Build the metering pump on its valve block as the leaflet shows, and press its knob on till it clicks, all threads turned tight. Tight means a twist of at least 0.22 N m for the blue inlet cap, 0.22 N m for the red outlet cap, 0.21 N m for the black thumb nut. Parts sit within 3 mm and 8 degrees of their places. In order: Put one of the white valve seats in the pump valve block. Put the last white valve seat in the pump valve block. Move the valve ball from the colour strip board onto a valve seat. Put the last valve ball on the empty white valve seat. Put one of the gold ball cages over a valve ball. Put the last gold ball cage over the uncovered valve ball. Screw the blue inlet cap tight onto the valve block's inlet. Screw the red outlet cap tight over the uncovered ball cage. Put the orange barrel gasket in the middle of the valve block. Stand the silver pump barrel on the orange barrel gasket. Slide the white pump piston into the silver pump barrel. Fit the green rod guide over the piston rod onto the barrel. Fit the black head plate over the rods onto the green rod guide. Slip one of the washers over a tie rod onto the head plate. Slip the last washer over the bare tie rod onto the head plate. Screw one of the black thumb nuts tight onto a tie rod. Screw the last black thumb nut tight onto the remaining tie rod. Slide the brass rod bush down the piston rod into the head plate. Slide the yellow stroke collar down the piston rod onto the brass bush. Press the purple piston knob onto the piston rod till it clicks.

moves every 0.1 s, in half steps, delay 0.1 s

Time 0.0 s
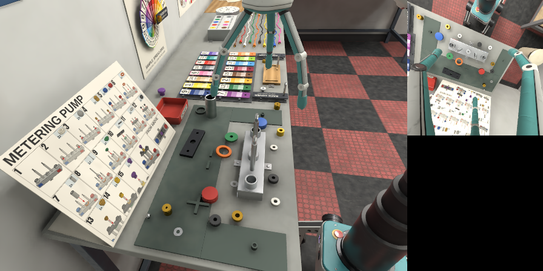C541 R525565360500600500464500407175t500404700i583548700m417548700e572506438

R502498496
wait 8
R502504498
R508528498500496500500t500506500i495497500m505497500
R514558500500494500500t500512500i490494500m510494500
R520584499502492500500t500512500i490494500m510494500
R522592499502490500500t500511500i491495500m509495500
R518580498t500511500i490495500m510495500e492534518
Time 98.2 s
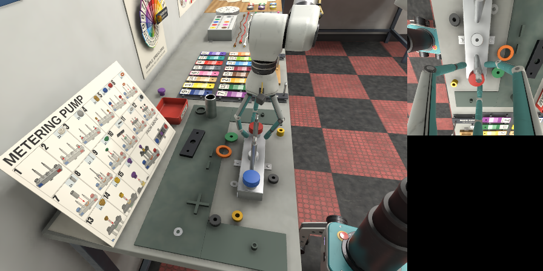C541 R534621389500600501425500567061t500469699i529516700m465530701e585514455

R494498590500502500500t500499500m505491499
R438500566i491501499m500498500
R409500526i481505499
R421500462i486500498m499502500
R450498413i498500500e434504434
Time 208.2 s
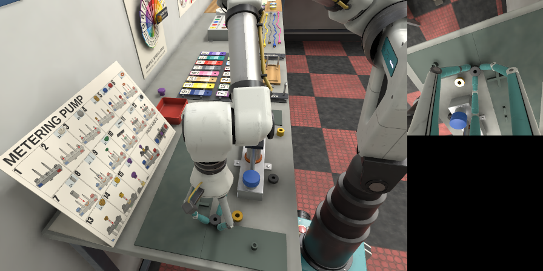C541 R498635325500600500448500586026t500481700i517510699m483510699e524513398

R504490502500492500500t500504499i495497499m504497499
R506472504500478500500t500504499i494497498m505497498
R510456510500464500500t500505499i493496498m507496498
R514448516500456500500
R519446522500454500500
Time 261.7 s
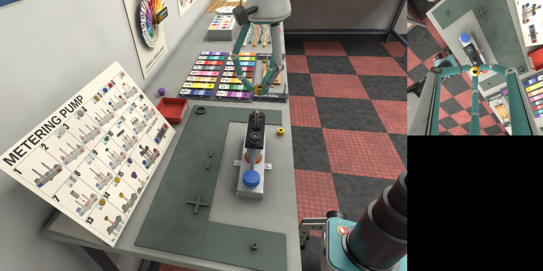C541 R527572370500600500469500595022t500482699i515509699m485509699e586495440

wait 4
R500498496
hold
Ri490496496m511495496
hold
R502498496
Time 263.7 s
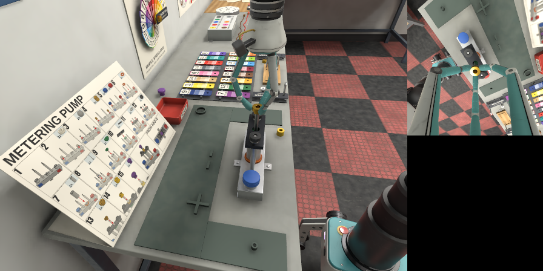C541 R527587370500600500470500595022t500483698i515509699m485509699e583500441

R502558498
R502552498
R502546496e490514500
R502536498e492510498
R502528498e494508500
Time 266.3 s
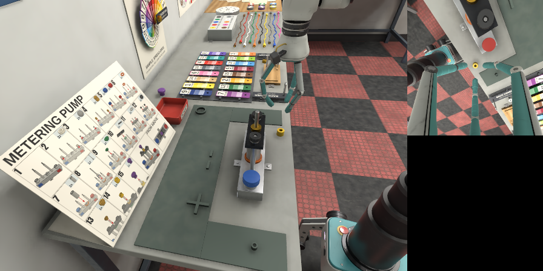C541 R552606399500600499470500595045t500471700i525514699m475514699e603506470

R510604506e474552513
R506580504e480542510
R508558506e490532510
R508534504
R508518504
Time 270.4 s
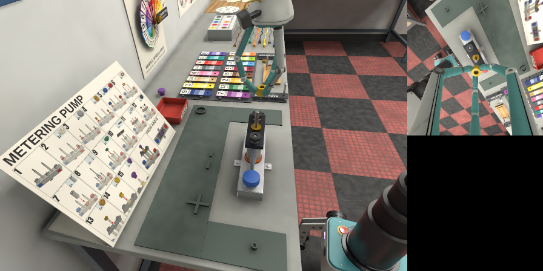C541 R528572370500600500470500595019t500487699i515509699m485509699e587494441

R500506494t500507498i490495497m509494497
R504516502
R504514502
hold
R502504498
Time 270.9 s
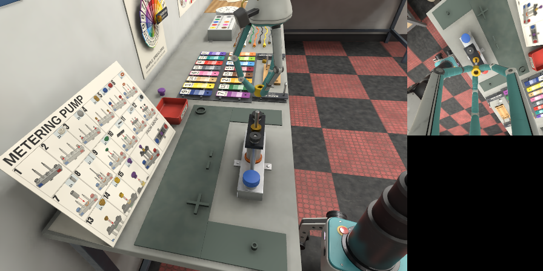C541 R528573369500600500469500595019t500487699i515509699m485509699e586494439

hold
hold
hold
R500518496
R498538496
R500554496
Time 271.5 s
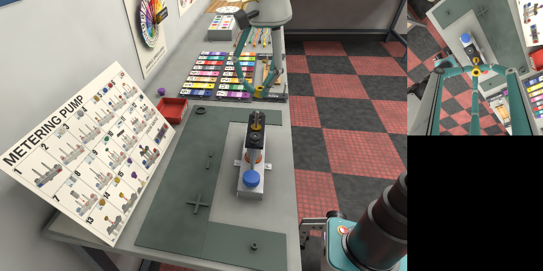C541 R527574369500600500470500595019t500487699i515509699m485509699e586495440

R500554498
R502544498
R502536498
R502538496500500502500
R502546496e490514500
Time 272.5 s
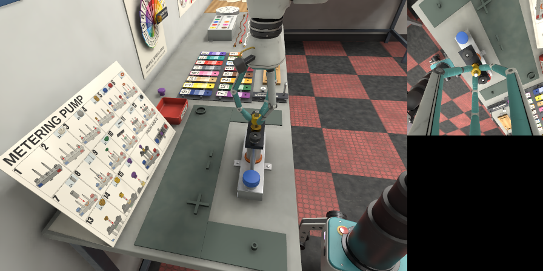C541 R527595369500600500470500595019t500487699i515509699m485509699e581502441

hold
hold
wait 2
R502496498t500503499i495497498m505497498
Rt500499500i500500501m500500501
Ri501501500m499500500
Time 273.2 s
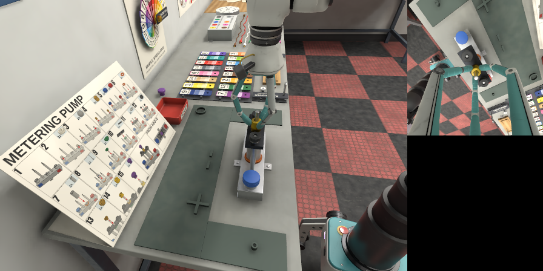C541 R527596369500600500470500595020t500486699i515509699m485509699e581502441

R500494498t500499500i501501500m499501500
R500478498t500498500i502501499m498501499
R500464498t500497500i502501500m498501500
R502466496t500493500i505502500m496503500
R504478496t500493500i503501500m497502500
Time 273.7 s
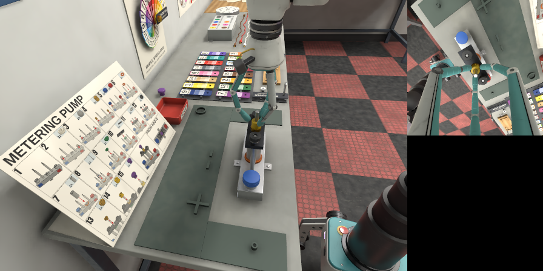C541 R527593369499600500470500595026t500483699i518511699m482510699e582501441

Rm498501500
hold
hold
B501500500
B508500500
B521500500
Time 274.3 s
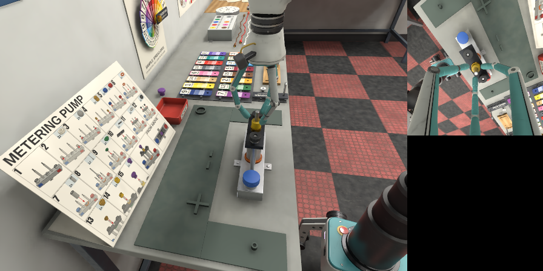C541 R527591369499600500470500595034t500477699i520512699m480512699e582500441

B537500500
B549500500
B558500500
B562500500
B561500500
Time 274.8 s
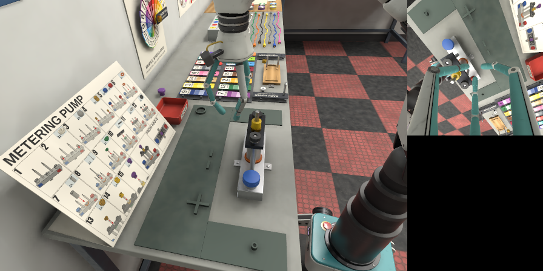C541 R509591376500600500470500595034t500477699i520512699m480512699e564501448

B554500500
B544500500
B530500500
B514500500
hold
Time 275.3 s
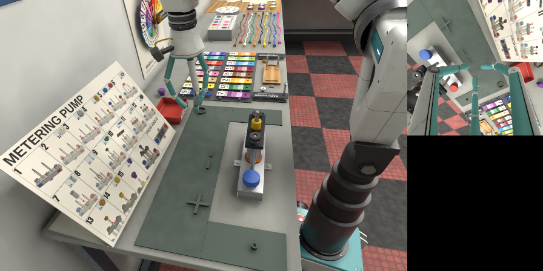C541 R485592385500600500470500595034t500477699i520512699m480512699e541500456

hold
hold
hold
R498500498
hold
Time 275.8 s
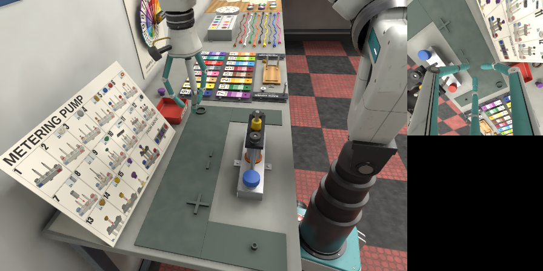C541 R485591385500600500470500595034t500477699i520512699m480512699e540500457

hold
R490506522t500497500i502501500m498501500
R479516548t500492500i507504500m493504500
R464526581t500490500i509505500m491505500
R454532599
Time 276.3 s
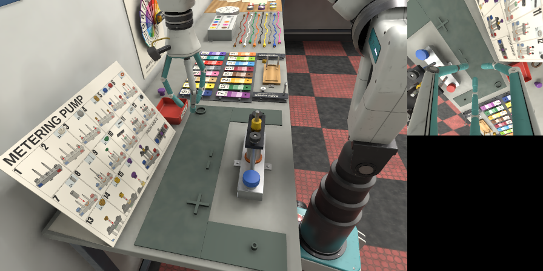C541 R484592388499600500469500595040t500473699i523513699m477513699e540502458

R448536611
R448538615e509540552
R448538617e509540548
R448538617e507542544
R446538617e505546542
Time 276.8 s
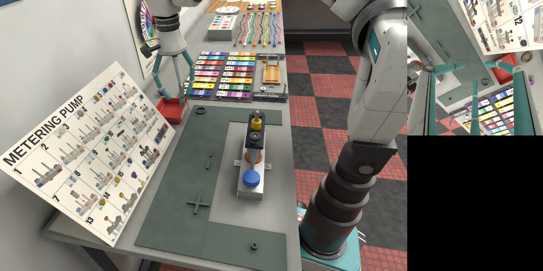C541 R474600410500600499470501595055t500466699i529517699m471517699e542510470

R446540617e505542536
R446540619
R448540617
R446538617
R446538617
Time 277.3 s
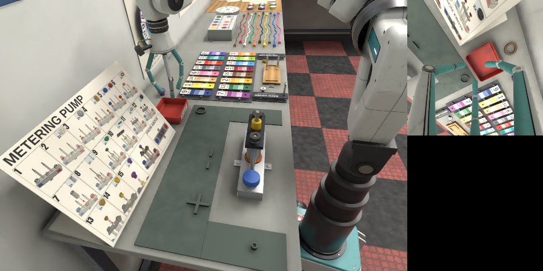C541 R462608435500600499470501595055t500466699i529517699m471517699e543518477

R446538617
R446538617e478550500
R448538617502500500500e474550493
R450536613e470550483
R454532603
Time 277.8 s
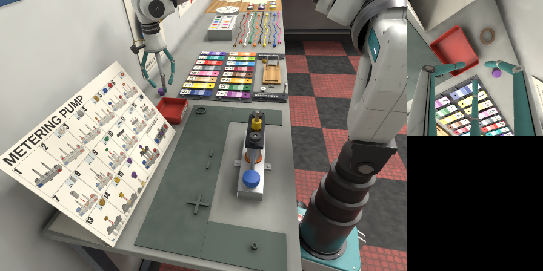C541 R450618463500600499470501595055t500466699i529517699m471517699e539531478

R462530589
R477530560
R495530534
R504524514
R506516504
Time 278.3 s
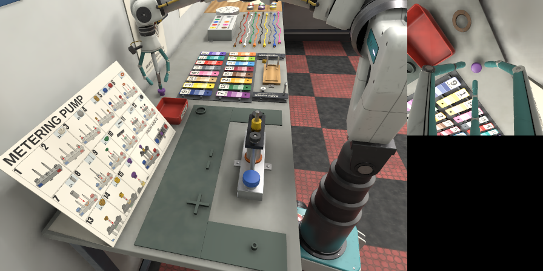C541 R444625478500600500470501595055t500466699i529517699m471517699e535538476

hold
hold
hold
hold
hold
R502516498t500503500i498499500m502499500
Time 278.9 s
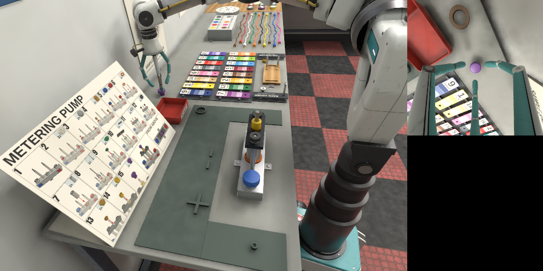C541 R444626478500600500470500595055t500466699i529517699m471517699e536538477

R502532500t500505500i496498500m504498500
R502540500
R502530500t500505500i496498500m504498500
Rt500505500i496498500m504498500
Rt500505500i496498500m504498500
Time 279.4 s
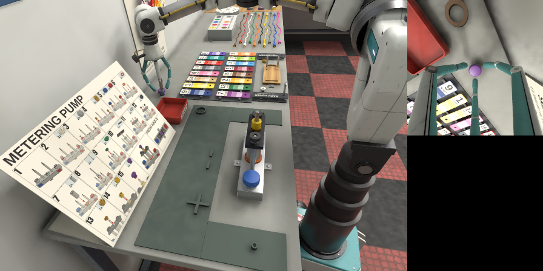C541 R444633479500600500470500595042t500473699i524514699m476514699e535542477

Rt500505500i496498500m504498500
Rt500505500i496498500m504498500
Rt500505500i496498500m504498500
Rt500505500i497498500m504497500
Rt500499500i501500500m504497500
Rt500506498i492495498m508495498
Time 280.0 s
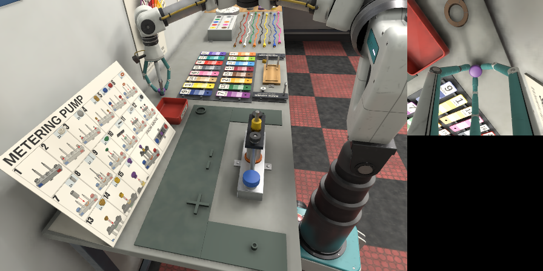C541 R444633479500600500470500595030t500480700i519512699m481511700e535542477

Rt500514495i483490494m517490494
Ri482490494
R506488494
R510470486m516491494e506478500
R523450470e520462514
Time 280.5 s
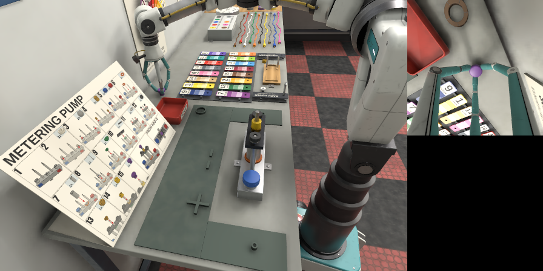C541 R444633479500600500470500595027t500482699i518511699m483510699e535542477

R541438443t500513496i482489493m517490493e532446523
R560436421
R572438404t500514496i481489493m517490493
R578438396t500515495i480488492m519489492
R580440392t500517494i477487491m521488491e538444517
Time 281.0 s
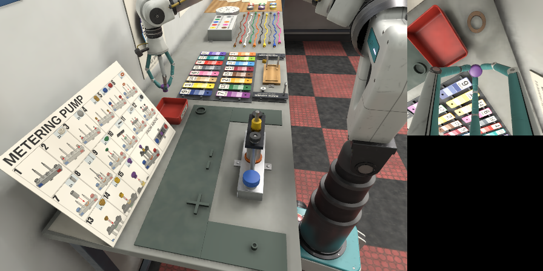C541 R452622468499600501470499595027t500482699i518511699m483510699e542531482

R580440392t500518494i476486490m522487490e538442511
R582440392m522487491
R582440392t500517495
R582440392
R580440392
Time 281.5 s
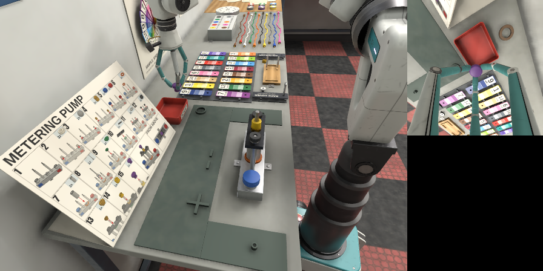C541 R469610446499600501470499595027t500482698i518511699m483510699e550518485

R580440392e520450488
R580438392e518448482
R580440392e513448476
R580440392e511450474
R580440392e509450470
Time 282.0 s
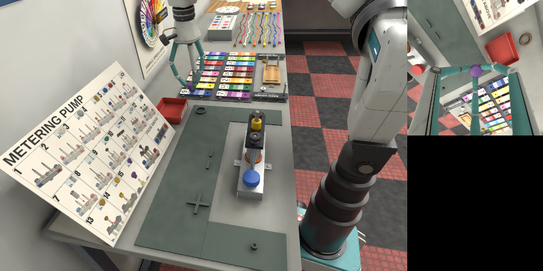C541 R487597422499600500470499595027t500482698i518511699m483510699e555505480

R580440392e509450466
R582440392
R580440392
R580440392
R580440392
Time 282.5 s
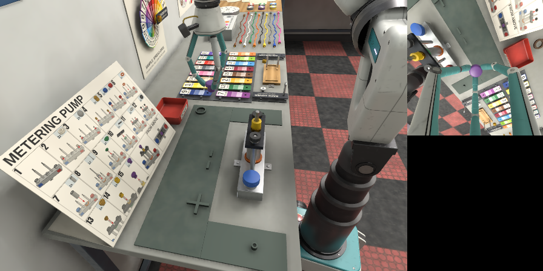C541 R501586402499600500470499595027t500482698i518511699m483510699e556496473

R580440392e509446444
R580442394
R580442394
R574446400
R564452413
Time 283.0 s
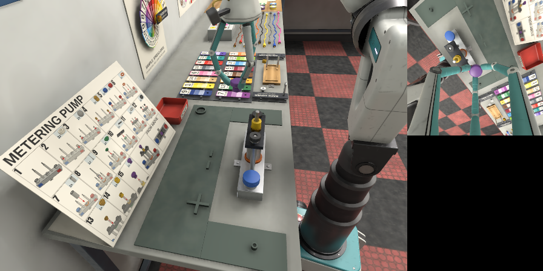C541 R518574381499600501469499595027t500482698i518511699m483510699e558485461

R549472437
R531496467
R516514490
R508518502
R504514502
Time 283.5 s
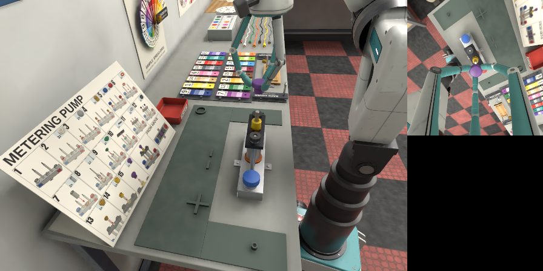C541 R527569369500600500469499595027t500482698i518511699m483510699e559480453

hold
R502504498i476485490m523488491
hold
R502500498
hold
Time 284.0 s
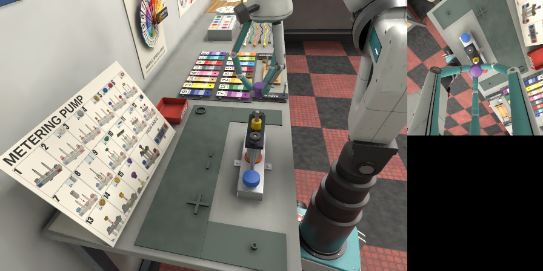C541 R528571370500600500470500595027t500482698i519511699m484511699e558481454

hold
R502518496
R500538496
R500552496e488508496
R500552496
R502544498500500502500
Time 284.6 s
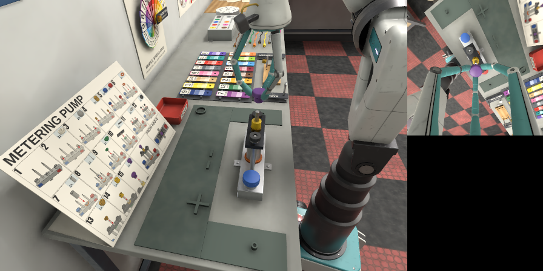C541 R527577370500600500470500595027t500482698i519510699m484511699e556482452

R502534498
R502528498
R500526496
R500524496
R500522498
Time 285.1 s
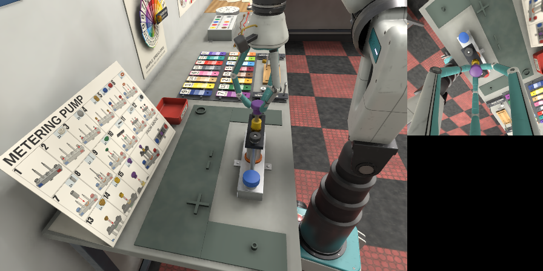C541 R527584370500600500469500595027t500482698i519510699m484511699e555483452

R502520498
R502518498
R502518498t501516495i475487490m522487491
hold
R502506498t500518494i477487491m522486491
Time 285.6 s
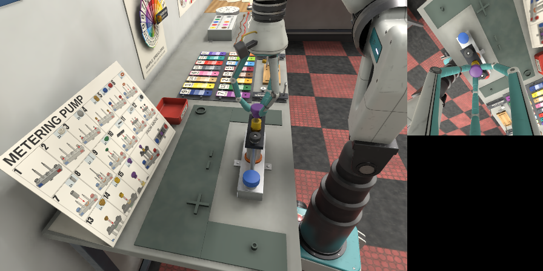C541 R527586370499600500470500595027t500482698i518511698m483511698e554483452

R502498498
R502496498
hold
hold
hold
Rt500509497i488493496m511493496
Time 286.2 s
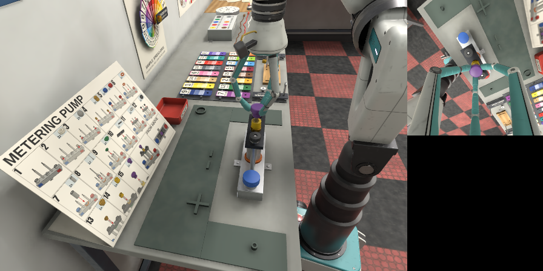C541 R527586370499600500469500595026t500482698i518511698m483510698e554483452

Rt500499500i500500501m501500500
Ri501500500m499500500
R502494498t500499500i501501500m499501500
R502476498t500499500i501501500m499501500
R502452500t500498500i502501500m498501500
R504428510t500490500i507504500m492504500
R507416526t500484500i512507500m487507500
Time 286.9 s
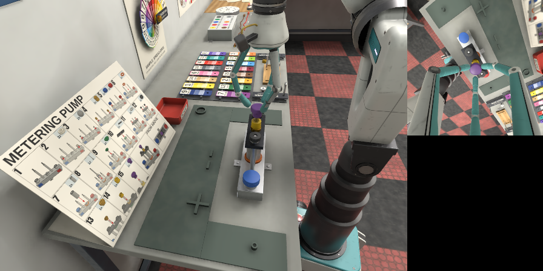C541 R528580370499600500470500595037t500477698i523513699m479513699e556482453

R513426552t500486501m488506501
R518444574t500492501e556502573
R520466580
R518480572
R513490544t500499500
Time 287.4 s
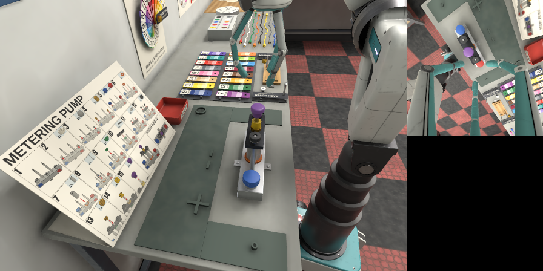C541 R530569384499600499470500595063t500462700i533519699m467519700e567482467

R506496520
hold
R500498496
hold
hold
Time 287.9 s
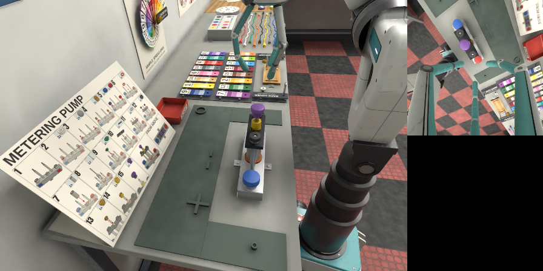C541 R531569387499600500469500595063t500462699i533519699m467519700e568483469

hold
hold
hold
hold
hold
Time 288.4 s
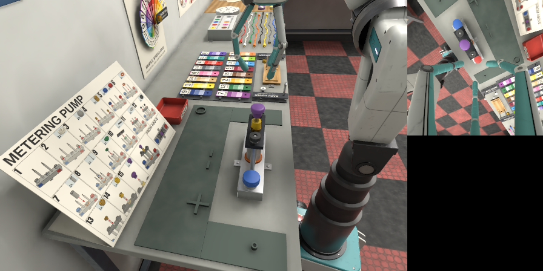C541 R531569387499600500470500595063t500462699i533519699m467519700e568483469

hold
hold
hold
hold
hold
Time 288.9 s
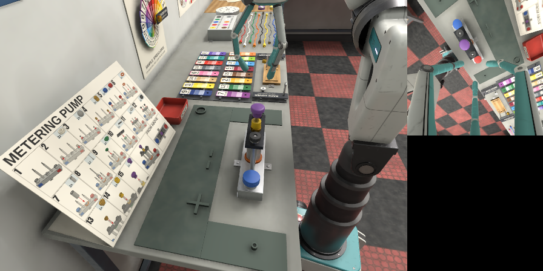C541 R531569387499600500469500595063t500462699i533519699m467519700e568483469

done
